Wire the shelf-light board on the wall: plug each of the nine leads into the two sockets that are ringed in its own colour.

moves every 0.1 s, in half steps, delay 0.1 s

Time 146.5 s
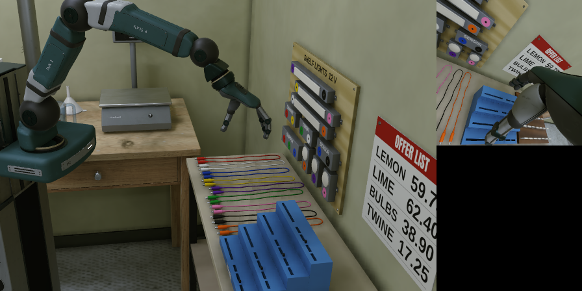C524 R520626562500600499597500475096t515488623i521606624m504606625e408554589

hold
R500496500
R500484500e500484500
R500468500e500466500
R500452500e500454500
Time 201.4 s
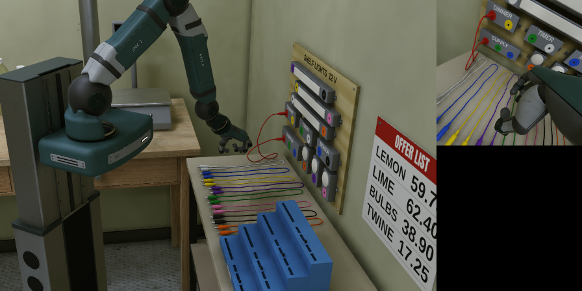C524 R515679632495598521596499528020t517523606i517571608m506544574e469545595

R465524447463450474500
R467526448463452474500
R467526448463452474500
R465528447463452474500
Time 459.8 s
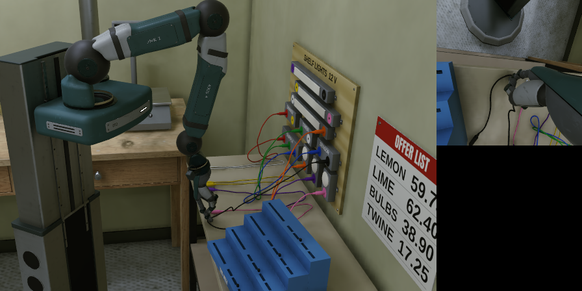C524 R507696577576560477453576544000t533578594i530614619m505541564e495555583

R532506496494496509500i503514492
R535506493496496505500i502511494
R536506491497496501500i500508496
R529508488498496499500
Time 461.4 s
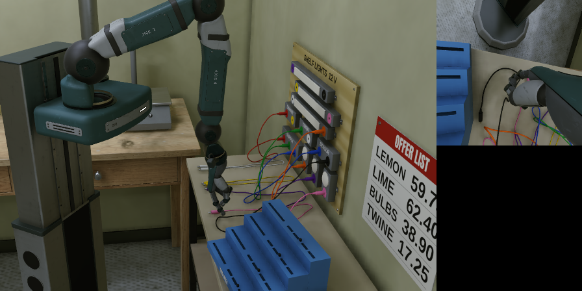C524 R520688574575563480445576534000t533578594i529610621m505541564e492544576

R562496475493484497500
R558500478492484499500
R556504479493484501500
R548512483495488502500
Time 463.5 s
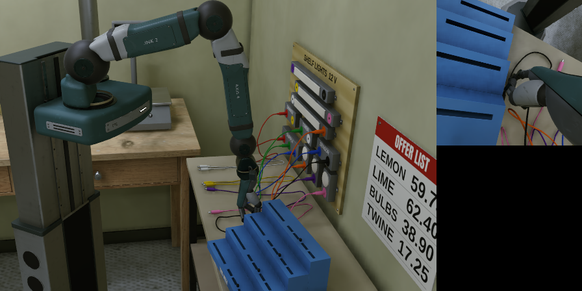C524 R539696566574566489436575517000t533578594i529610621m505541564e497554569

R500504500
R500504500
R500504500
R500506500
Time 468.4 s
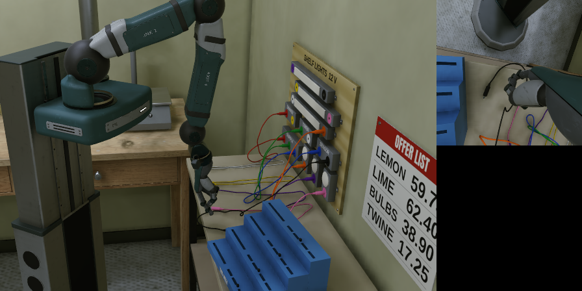C524 R507689575577561481448577537000t533578594i529610621m505541564e492546580

R485498472498500495500
R472498446495500491500
R462500429494502489500
R460500423494504489500
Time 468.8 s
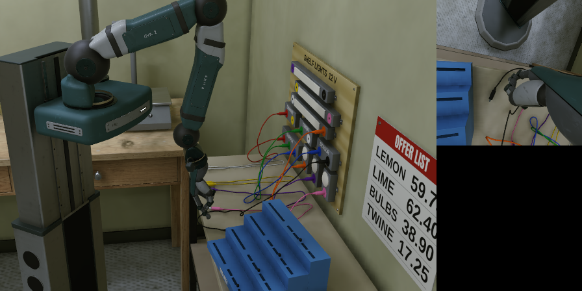C524 R503689567580557479452580535000t533578594i529610621m505541564e495549573

R464502423492506488500
R470506423491506490500
R482514426491510490500
R494518429492512488500
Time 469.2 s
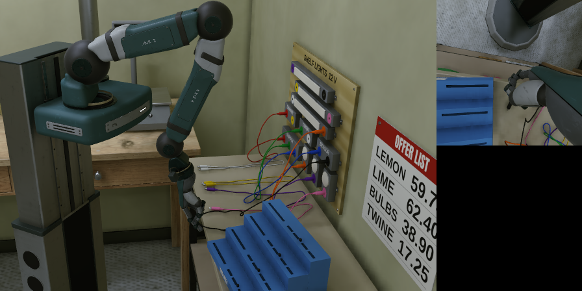C524 R497690552583549472460586533000t533578594i529610621m505541564e498556558

R503522434491512490500
R508522443492510493500
R515514463496504494500
R523506486497500497500
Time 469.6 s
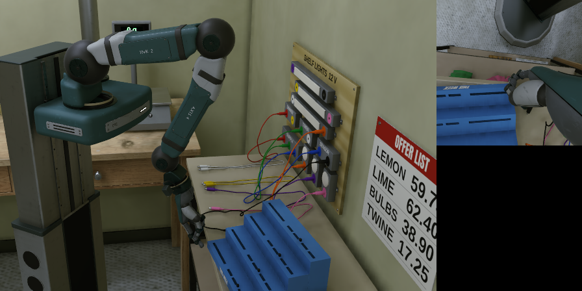C524 R499693540584542465467589531000t533578594i529610621m505541564e498562547

R523502501
R520502508500496500500
R516500509
R516498509500496500500
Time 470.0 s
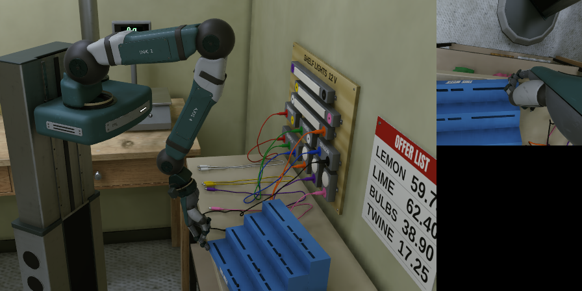C524 R503694541584542467467589530000t533578594i531611621m505541564e498561548

R520500510501496498500i497499501
R522500511501496498500
R523500512i493496502
R527500513501498496500i492496502
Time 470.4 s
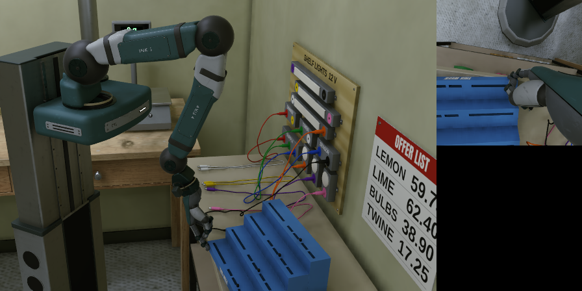C524 R504693542584544469464589529000t533578594i535614619m505541564e498560550

R528502516500496494500i490495503
R530502516i489493503
R532502517501498492500i488493503
R534502518
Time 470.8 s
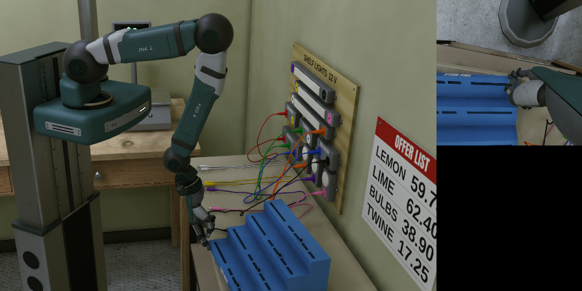C524 R506694544585545471462589527000t533578594i536617618m505541564e498559551

R531500515501500492500i487491504
Ri486490505
R523502512i488488505
R519502512502502490500i488487505
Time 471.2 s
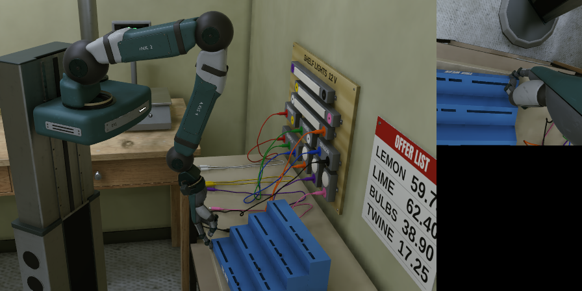C524 R508694544585545472461588527000t533578594i532618617m505541564e498558552

Ri488486505
R518500509i488485505
Ri490485505
Ri492484506
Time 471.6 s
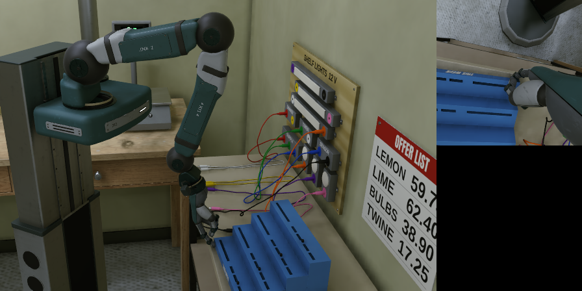C524 R508694545585544472463589527000t533578594i526615618m505541564e498559552

Ri493483506
Ri494483506
Ri494481506
Ri496480506
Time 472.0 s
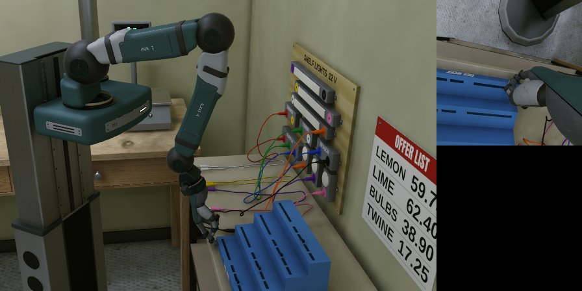C524 R509694545585544472463589527000t533578594i523612621m505541564e498559553

hold
Ri498482505
Ri499484504
Ri500485504
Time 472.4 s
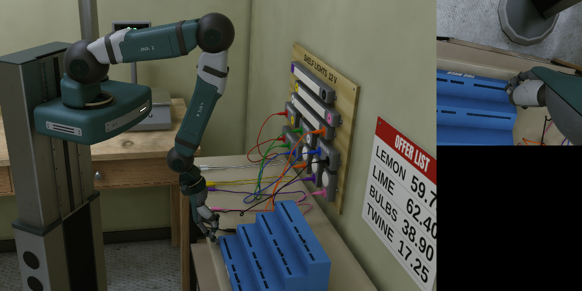C524 R509694546586544472464589528000t533578594i522605623m505541564e498559553

Ri501487503
hold
Ri502491501
Ri501493501
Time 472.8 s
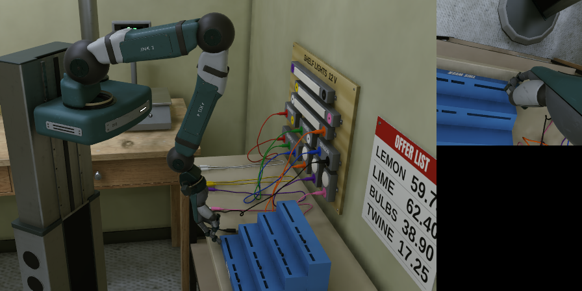C524 R509694546586543472464589528000t533578594i525601625m505541564e498559553

Ri501495501
Ri501497500
Ri502499500
R499498497
R478492495499500504500i502503499
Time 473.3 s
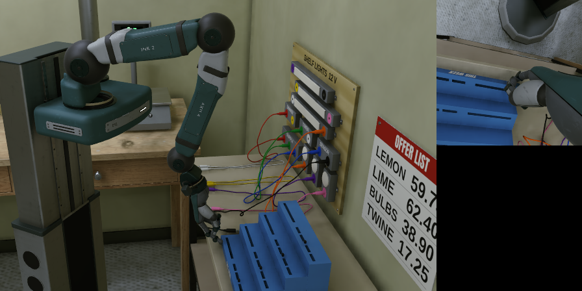C524 R510694546586542472465589528000t533578594i528599624m505541564e498559553

R460484497500502506500i501504499
R459478510507510499500i501509498
R471476523515522489500i500508498
R484478535525534480500i500506498
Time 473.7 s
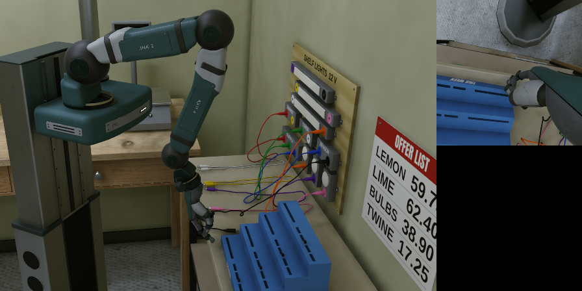C524 R503690546584544469466588532000t533578594i529605623m505541564e498557555

R491478539533540477500
R494478543538542474500
R495480543542542476500
R498484542544540477500
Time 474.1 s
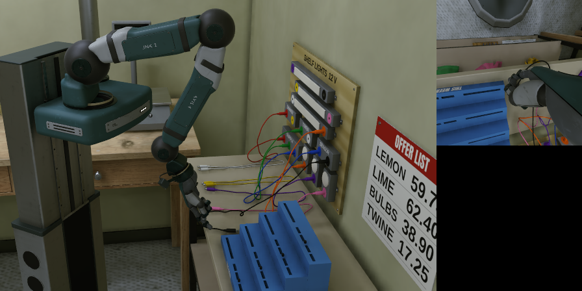C524 R501685554580539455493581559000t533578594i529609621m505541564e499559564

R506488539545538479500
R517498533547538480500
R529508529548538483500
R537514526548538483500
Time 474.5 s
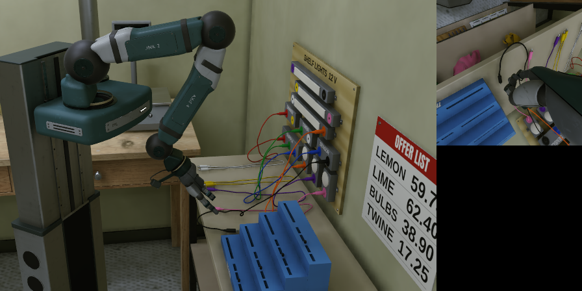C524 R503684561572545447523556579000t533578594i529609621m505541564e499562570

R538514524550536483500
R538516524552536484500
R536514523551532486500
R530512521544526487500
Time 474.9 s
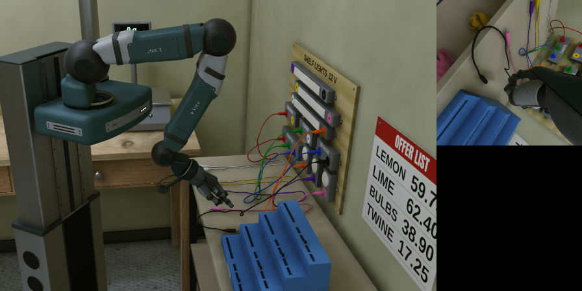C524 R510688565564556447549523584000t533578594i529609621m505541564e500568572

R524510516536520491500
R515508510524514494500
R510504506514508497500
R503502503505502498500
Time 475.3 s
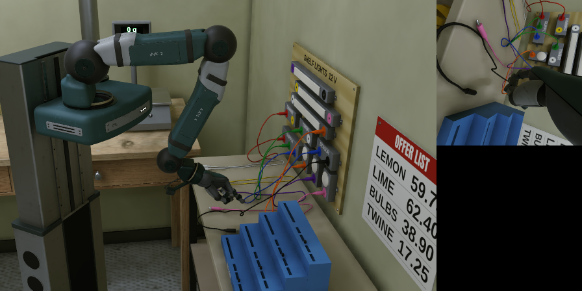C524 R515690568560564453561501579000t533578594i529609621m505541564e501571573

hold
hold
hold
Rt500498503i499500500
Rt498483517i495499501m500500502
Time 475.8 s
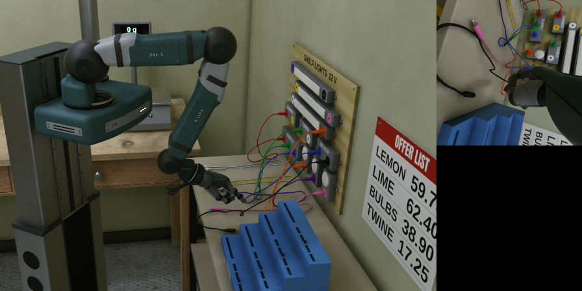C524 R515690569561564453561500579000t533578594i529609621m505541564e501571573

Rt493449532i491498502m501501505
Rt488423527i489497502m501502507
Rt486433515m501501506
Rt488452499i495497501m500502505
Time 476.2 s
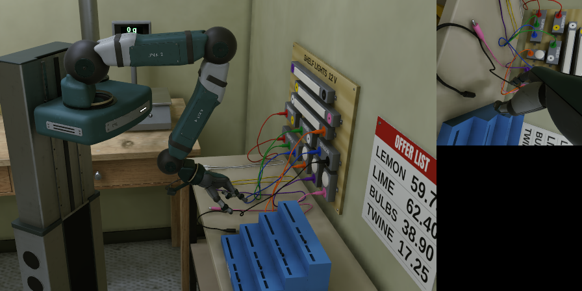C524 R515690569561564453561500579048t523511627i518607623m506542571e501571573

Rt493477496m500502504
hold
Rt498498499i499499500
R500502500t499512501i499489502
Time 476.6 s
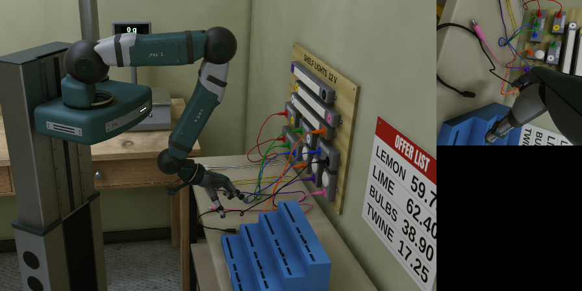C524 R515690569561564453561500579070t516489623i516605624m506544574e501571573

R501508498t500514501
R499512497t500513498i500485497
R500514496500502500500t500510492i500488493
R499512497t500512484i500488486
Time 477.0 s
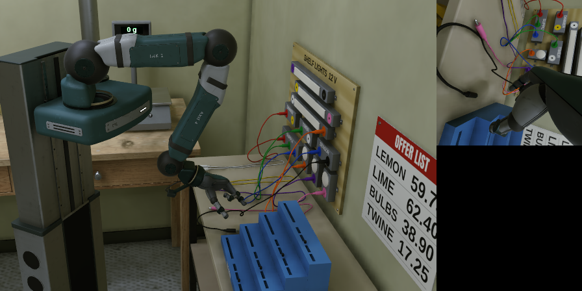C524 R515692568560564453562500579045t515506622i515587622m506544575e501573572

R501512498t501510485i501489485
R501512498t501511489i501490489
R501514498t501510495i502490495
R499514497i500500501m500500499
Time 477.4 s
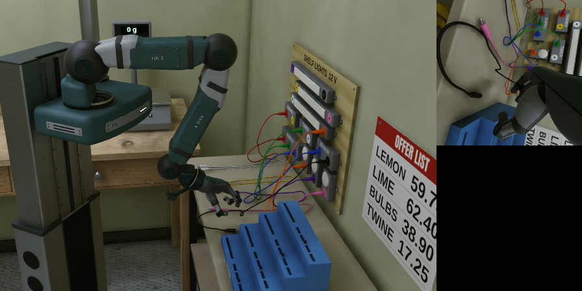C524 R515695568560564453562500578025t516519607i516574608m506544575e501576572

R499514497t501513496i501495497m500500497
R501512498t500501500i500497500m500499500
R501512498m500500501
R500512496500502500500i500500501
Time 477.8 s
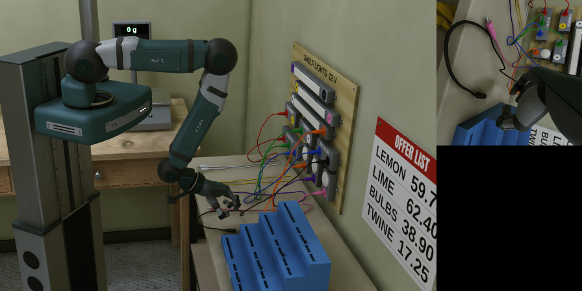C524 R515697567560564452562500578016t517525606i517570608m506543574e501579572

R500514496t500505499i501493498m500500499
R501514498t501500500i500500499m500499500
R501512498t500499500i500501500m500500501
R501512498m500500501
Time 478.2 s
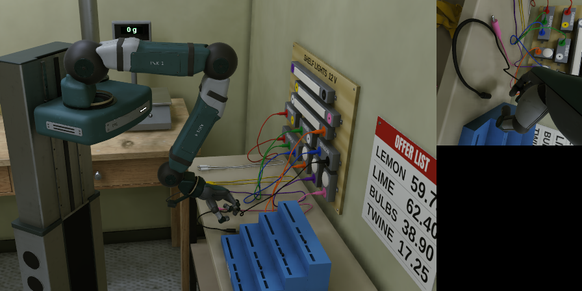C524 R515700567560564452563500578015t517525606i517568607m506543574e501582571

R499514497
R499514497
R501512498
R501508498
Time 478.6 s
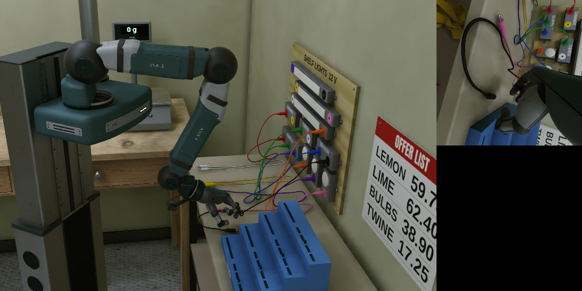C524 R515703566560564452563500578018t517524606i517570607m506543575e501584571

hold
R500502500502500501500
R500500500
hold
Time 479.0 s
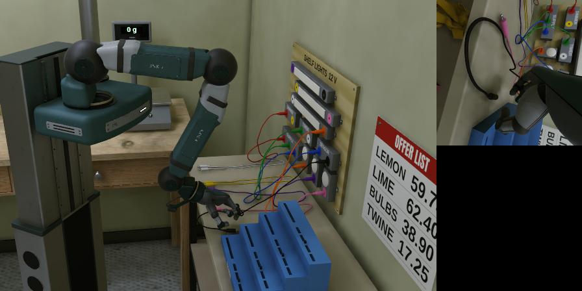C524 R515704566559564452563500577018t517524606i517570607m506543575e501585571

R501514498500500500500
R499536497
R498542499
R498532499
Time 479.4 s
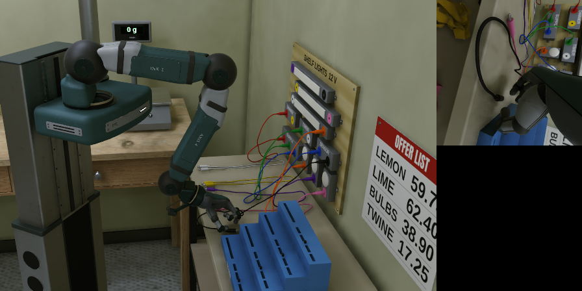C524 R515709566559564451564500577018t517524606i517570607m506543575e501590570

R500518500
hold
hold
Rt500501500i500499500
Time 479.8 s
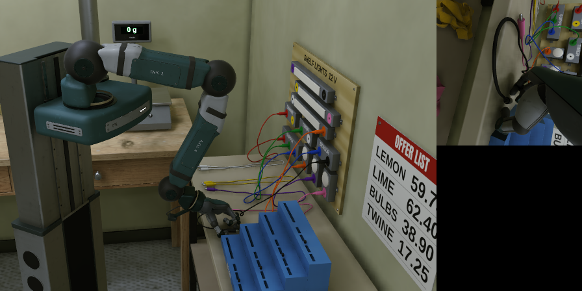C524 R515711566559564451564500577018t517524606i517570607m506543575e501592570

Rt501505500i501495500
hold
Ri500495501
Rt500502500i500496501
Ri500495500
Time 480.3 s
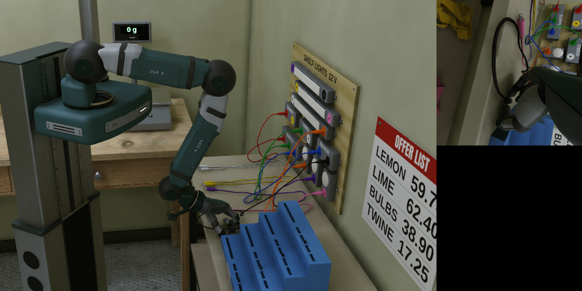C524 R515711566559564451564500577010t518529606i518564608m506543575e501592570

Rt500497500i501494500
Ri501494500
Ri501495500
Ri501495500
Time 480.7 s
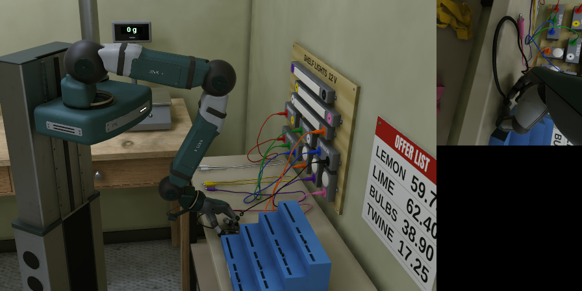C524 R515711566559564451564500577009t517526606i519558608m506543574e501592570

Ri501494500
hold
Rt500503499i500498498
Rt500508498i500495496m500500497
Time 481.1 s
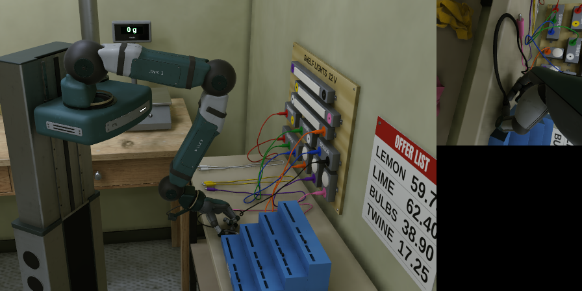C524 R515711566559564451564500577007t517526606i519553608m506543574e501592570

Rt501511496i502492494
Rt500506498i501495497m500500497
Rt500503499i500495498m500500497
Rt500504498i497494497m500500497
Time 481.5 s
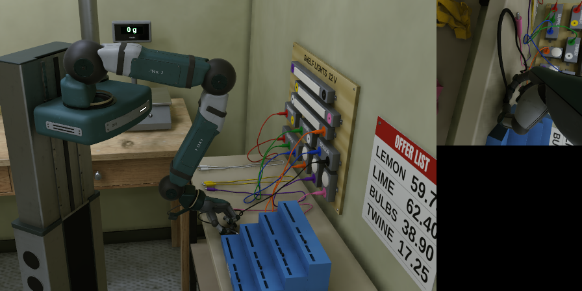C524 R515711566559565452564499577002t518532606i520554608m506543571e501592570

R500502500t500504497i500492496m500500497
Rt501506496i502491494m500500497
Ri502490493m500500497
R500502500499500502500m500500497
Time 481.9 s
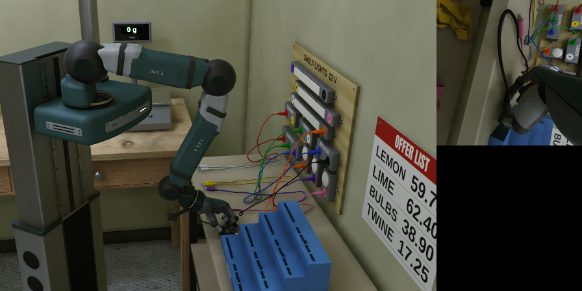C524 R516710566560564452564499577001t518533607i524553608m506543567e501591571

R494510498i497492494m500500497
hold
hold
Ri501489494m500501498
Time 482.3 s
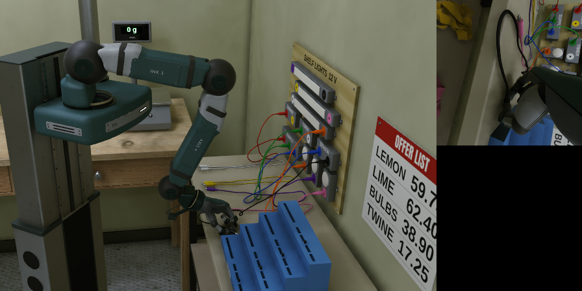C524 R515711566559565452564500577001t518533607i519555608m506543564e501592571

Rt500506495i503488493
Rt501513491i503481487m500501500
Rt501519487i502478482
Rt501517488i505478483m500501500
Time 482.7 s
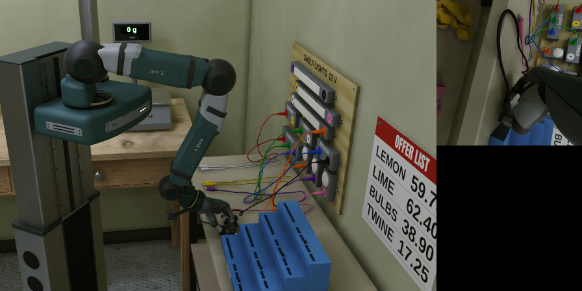C524 R515711566559565451564500577002t518533607i519555608m506545563e501592571

Rt502523484i506474479
hold
hold
R500504500i506474478
